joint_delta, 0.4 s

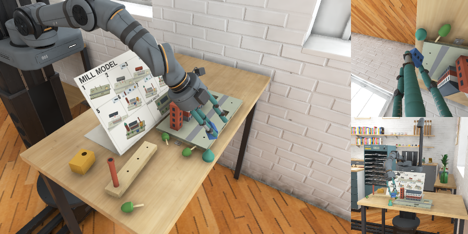R joints 15 -16 69 53 27 43 10, 834 89 127, 42 39 -82, -59 -57 -58, 51. Torso joints 830. Base. Camera 1065 -514 650, -43 67 -61, 84 54 0

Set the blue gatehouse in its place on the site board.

R500500500500500500500491 B500511500
